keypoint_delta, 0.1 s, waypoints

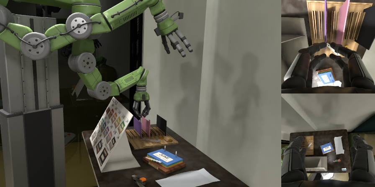R 165 15 1058, 51 83 21, 31 5 -95, 126, tips 18 -74 147, 18 74 147, -18 74 147, -18 -74 147. L 15 417 1419, 3 100 0, 94 -2 34, 8, tips 18 12 147, 18 -12 146, -18 -12 147, -18 12 147. Base. Camera 578, 0 20 98, 100 -2 0

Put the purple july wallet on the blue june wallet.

R500500499t500500500i500500500m500500500r500500500 L484520542492501500492499500t500500499i500500500m500500500r500500500 B500500500
